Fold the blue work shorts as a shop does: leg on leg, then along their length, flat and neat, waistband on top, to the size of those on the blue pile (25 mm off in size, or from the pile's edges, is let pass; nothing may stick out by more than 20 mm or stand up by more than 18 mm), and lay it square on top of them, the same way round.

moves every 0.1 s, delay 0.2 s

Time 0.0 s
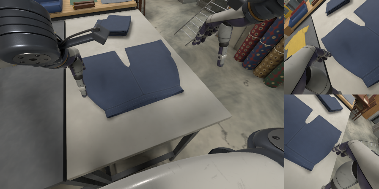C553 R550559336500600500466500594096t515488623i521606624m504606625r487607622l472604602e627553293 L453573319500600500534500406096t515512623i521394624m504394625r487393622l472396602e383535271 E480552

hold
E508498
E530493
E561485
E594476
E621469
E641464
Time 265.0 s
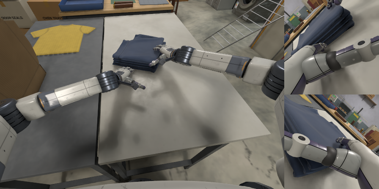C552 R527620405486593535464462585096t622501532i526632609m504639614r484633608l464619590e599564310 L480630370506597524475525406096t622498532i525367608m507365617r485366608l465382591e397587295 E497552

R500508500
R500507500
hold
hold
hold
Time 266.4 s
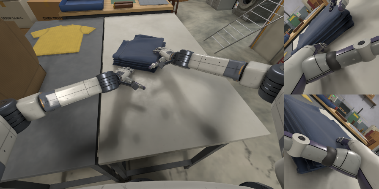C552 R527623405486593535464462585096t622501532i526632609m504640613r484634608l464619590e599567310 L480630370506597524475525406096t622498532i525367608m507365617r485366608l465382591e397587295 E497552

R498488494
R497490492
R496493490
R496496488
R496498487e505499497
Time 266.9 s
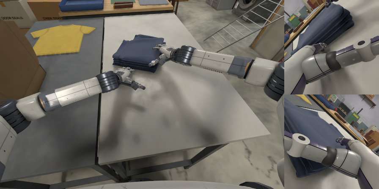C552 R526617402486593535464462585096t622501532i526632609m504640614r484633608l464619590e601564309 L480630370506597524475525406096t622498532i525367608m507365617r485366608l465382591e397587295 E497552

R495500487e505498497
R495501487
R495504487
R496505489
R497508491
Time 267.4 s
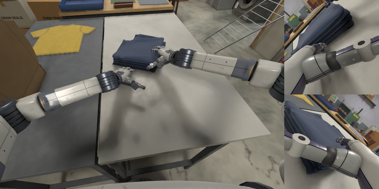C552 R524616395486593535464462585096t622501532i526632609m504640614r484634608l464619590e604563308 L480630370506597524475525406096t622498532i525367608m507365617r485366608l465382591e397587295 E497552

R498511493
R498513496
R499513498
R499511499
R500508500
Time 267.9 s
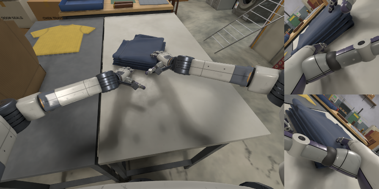C552 R522620391486593535464462585096t622501532i526632609m504640614r484633608l464619590e604567306 L480630370506597524475525406096t622498532i525367608m507365617r485366608l465382591e397587295 E497552

R500505500
hold
hold
hold
hold
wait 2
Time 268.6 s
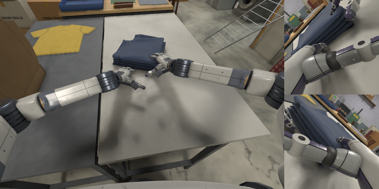C552 R522623391485592535464462585096t622501532i526633608m504640613r484634607l464619590e604570306 L480630370506597524475525406096t622498532i525367608m507365617r485366608l465382591e397587295 E497552

hold
R500495499 L501500500
R501488498 L503501501
R504480495499499500500 L506502501499500500500
R508476491 L509502501
R513480484499499500500e517482490 L510502500
R517488478499498499500 L508502500500499500500
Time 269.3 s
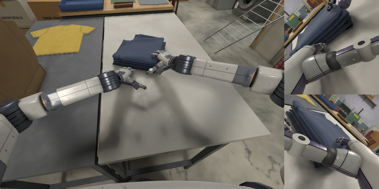C552 R523617390485593535463462585096t622501532i526632609m504640614r484634608l464619590e606567305 L482631370506597523475524406096t622498532i525367608m507365617r485366608l465382591e399588295 E497552

R520493476 L506502500
R521495475499499500500 L506501501
R521496475499499500500 L505502501
R521496475499498500500 L504502501
R521497476498498500500 L504501500
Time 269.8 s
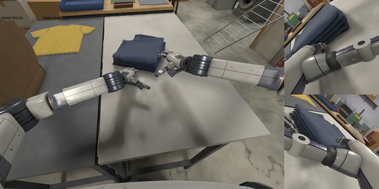C552 R532612379485593533461463585096t622501532i526632609m504640614r484633608l464619590e617561297 L485631370506597523476524406096t622498532i525367608m507365617r485366608l465382591e402589297 E497552

R521498476498499499500 L504501501
R521498476 L504501501
R522498476498499499500 L504501501
R523498476 L503500501
R523498477 L502500502
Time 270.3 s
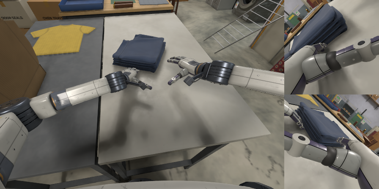C552 R544610364485594531459465585096t622501532i526632609m504640614r484633608l464619590e628558283 L488632371506597523476524406096t622498532i525367608m507365617r485366608l465382591e404590298 E497552

R522499476499499500500 L502500502
R522500476498499500500 L503501502
R523499477 L503501501
R522499477499499499500 L503500501
R518500481499499499500 L502500501
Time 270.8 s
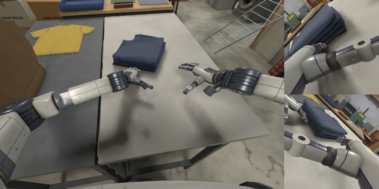C552 R555610353485595529458467585096t622501532i526632609m504639614r484633608l464619590e636556267 L489632372506597523476524406096t622498532i525367608m507365617r485366608l465382591e406590299 E497552

R513500487 L501500501
R506500494
hold
hold
hold
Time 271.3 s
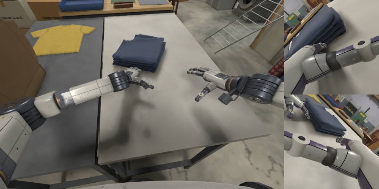C552 R564609344486595528457469585096t622501532i526632609m504639614r484633608l464619590e639554254 L490632372506597523476524406096t622498532i525367608m507365617r485366608l465382591e407590299 E497552

R501500500 L501500503
L502500505
L502500509501499499500
L502500511e505497504
L502501512501500500500
L503502514501500500500m499496498
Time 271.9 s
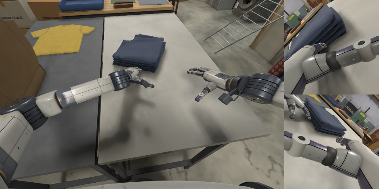C552 R564609344486595528457469585096t622501532i526632609m504639614r484633608l464619590e639554254 L490632374506597523476524406096t622498532i525367608m507366617r485366608l465382591e408590300 E497552

L503502514
L502501514
L502501514501500500500
L502501514
L502501513
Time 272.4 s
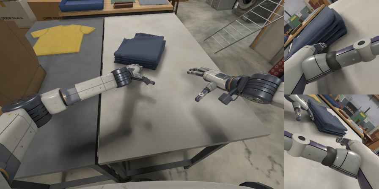C552 R564609344486595528457469585096t622501532i526632609m504639614r484633608l464619590e639554254 L492633380507597525477526406096t622498532i525367608m508368619r485366608l465382591e411589302 E497552

L502501513500499500500
L502502514501499500500
L502502514
L502501514
L502501514500500499500
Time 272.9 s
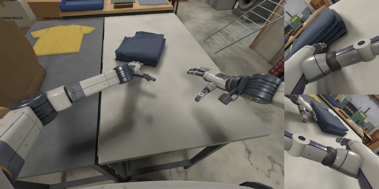C552 R564609344486595528457469585096t622501532i526632609m504639614r484633608l464619590e639554254 L493633387507596527477528407096t622498532i525367608m508369619r485366608l465382591e415589304 E497552

L502501514
L502501514501500500500e509495506
L502501514
L502501513501499500500
L503501513
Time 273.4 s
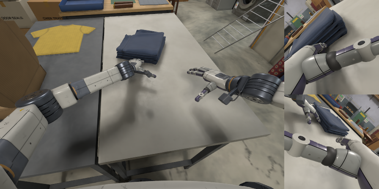C552 R564609344486595528457469585096t622501532i526632609m504639614r484633608l464619590e639554254 L494633393507596528477529407096t622498532i525367608m508369619r485366608l465382591e419588306 E497552

L502501513
L502501514501500500500
L502501514
L502501514
L502501514501499499500
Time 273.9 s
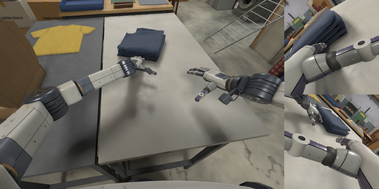C552 R564609344486595528457469585096t622501532i526632609m504639614r484633608l464619590e639554254 L495634400507595530478531407096t622498532i525367608m508369619r485366608l465382591e424587308 E497552

L502501513
L502501513
L503501513501500500500
L502501514
L502501513
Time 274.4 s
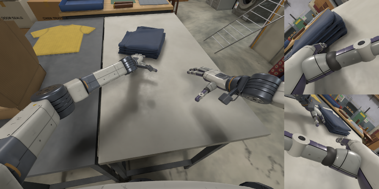C552 R564609344486595528457469585096t622501532i526632609m504639614r484633608l464619590e639554254 L496634406508595531479532408096t622498532i525367608m508369619r485366608l465382591e430586309 E497552

L502501513
L502501511501500500500
L501501508
L501501504
hold
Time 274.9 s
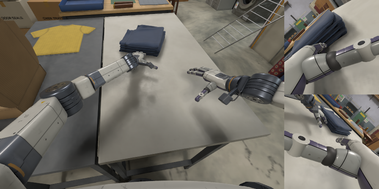C552 R564609344486595528457469585096t622501532i526632609m504639614r484633608l464619590e639554254 L497634413508594532479533408096t622498532i525367608m508368619r485366608l465382591e437585311 E497552

hold
L500497497
L499494492
L498493489
L498493489e485498499
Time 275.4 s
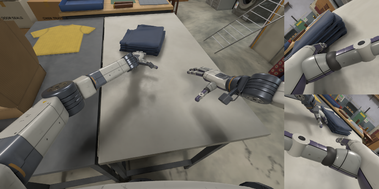C552 R564609344486595528457469585096t622501532i526632609m504639614r484633608l464619590e639554254 L498634413508594533479534409096t622498532i525367608m507367618r485366608l465382591e437585311 E497552

L499495493
hold
L500501500
hold
hold
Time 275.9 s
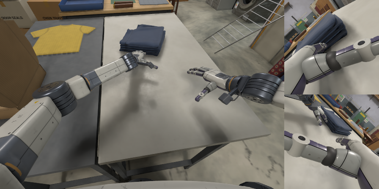C552 R564609344486595528457469585096t622501532i526632609m504639614r484633608l464619590e639554254 L497631409508594533479534409096t622498532i525367608m507365617r485366608l465382591e432584310 E497552

L499500500
L498500500500499500500 B500500499
L496500500 B500500497
L495500500500499500500 B500500496
L494500500 B500500496
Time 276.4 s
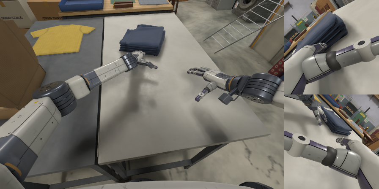C552 R564609344486595528457469585096t622501532i526632609m504639614r484633608l464619590e639554254 L496631409508594533479534408096t622498532i525367608m507365617r485366608l465382591e431584310 E497552

L493500500500499500500 B500500495
L491500500 B500500494
L490500499500498500500 B500500493
L488500499500498500500 B500500492
L488500499500498500500 B500500490
